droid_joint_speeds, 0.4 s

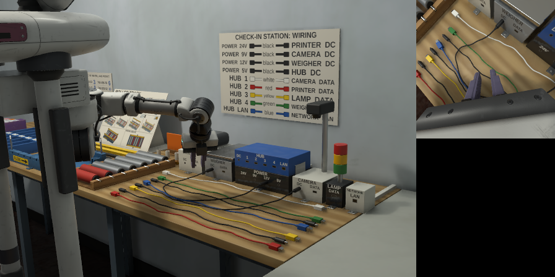R joints -55 97 92 119 -68 -99 -117, 732 60 108, 30 41 -86, 81 -58 0, 21. Torso joints 604. Base. Camera -360 -1030 523, 71 67 -21, 68 -73 -4

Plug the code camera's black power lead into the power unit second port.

[-0.41, 0.11, 0.18, 0.04, -0.11, 0.06, -0.36, 0.81, 0.004, 0.000, 0.000, 0.000]
